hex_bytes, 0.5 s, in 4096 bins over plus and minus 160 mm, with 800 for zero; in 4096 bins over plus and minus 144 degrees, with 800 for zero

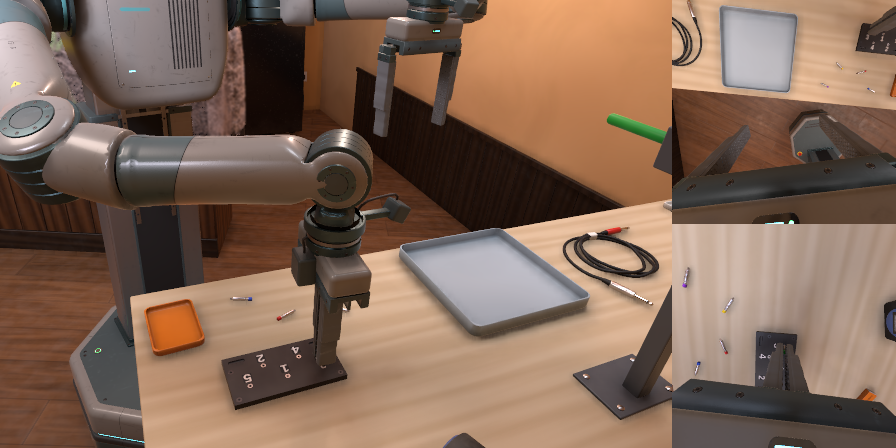R 16 463 480, 0 100 0, 33 0 -94, 5. L 146 253 819, 0 100 0, -80 0 -60, 128. Camera 499, 3 49 87, 100 -7 0

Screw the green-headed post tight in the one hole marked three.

7FB7FD803800800608D818017F9802800800800000
